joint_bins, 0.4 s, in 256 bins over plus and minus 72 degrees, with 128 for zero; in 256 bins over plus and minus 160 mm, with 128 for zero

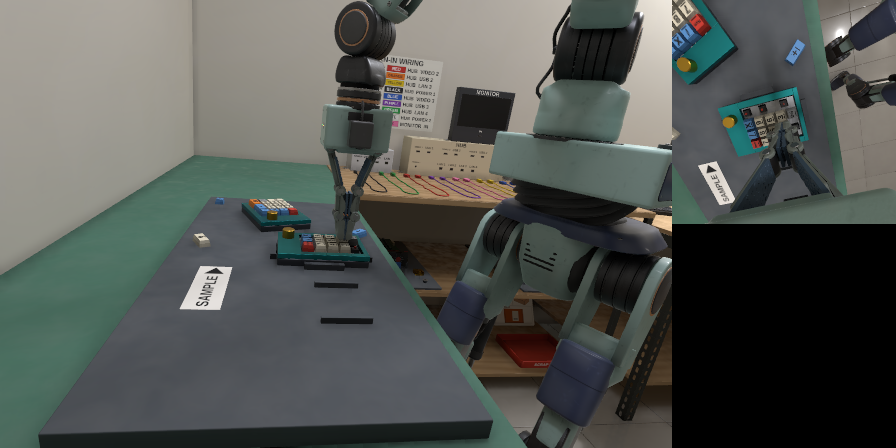R joints -23 45 -46 122 57 37 49, 417 -110 74, 0 0 -100, -92 40 0, 0. Torso joints 409. Camera 748 374 253, -52 -80 -29, -85 52 10

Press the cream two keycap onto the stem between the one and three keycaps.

129 130 129 128 132 127 125 1 129
